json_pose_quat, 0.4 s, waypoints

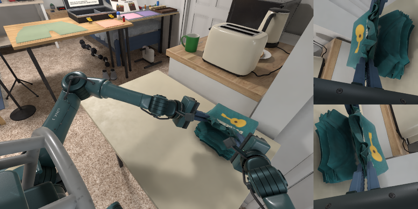R 626 -73 100, 73 53 -42, 49 1 87, 7. L 614 64 103, 77 -48 -41, -48 -2 -88, 5. Base. Camera 176 -127 553, 50 55 -67, 75 -66 3
{"right": {"position": [0.626, -0.073, 0.100], "rotation": [0.176, 0.483, 0.690, 0.509], "gripper": 0.007}, "left": {"position": [0.614, 0.064, 0.103], "rotation": [0.194, -0.505, 0.671, -0.506], "gripper": 0.005}, "base": [0.000, 0.000, 0.000]}

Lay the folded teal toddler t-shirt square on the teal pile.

{"right": {"position": [0.626, -0.073, 0.097], "rotation": [0.179, 0.481, 0.691, 0.509], "gripper": 0.004}, "left": {"position": [0.613, 0.063, 0.099], "gripper": 0.000}}
